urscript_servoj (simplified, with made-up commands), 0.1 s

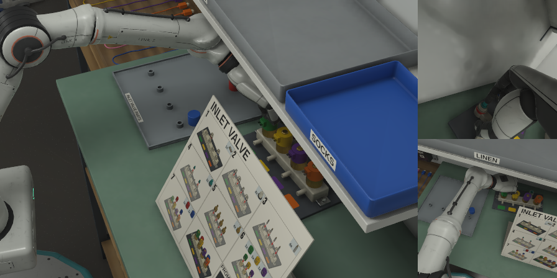R joints -12 30 82 -73 53 83, 830 32 70, 30 -7 -95, 65 -71 26, 27, tips 22 32 176, 21 100 178, 9 61 105, -14 57 94, -30 55 85. Torso joints 320. Base. Camera 407 -1131 1130, 14 72 -68, 98 -22 -3
servoj([-0.2158, 0.5170, 1.4361, -1.2678, 0.9215, 1.4471])
rq_move(205)
set_thumb([0.022, 0.032, 0.176])
set_index([0.021, 0.100, 0.178])
set_middle([0.009, 0.061, 0.105])
set_ring([-0.014, 0.057, 0.094])
set_little([-0.030, 0.055, 0.085])
set_torso([0.320])
set_base([0.000, 0.000, 0.0000])

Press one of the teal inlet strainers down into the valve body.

servoj([-0.2107, 0.5139, 1.4163, -1.2258, 0.9296, 1.3989])
rq_move(212)
set_index([0.022, 0.092, 0.177])
set_little([-0.030, 0.055, 0.084])
set_base([0.000, 0.000, 0.0001])
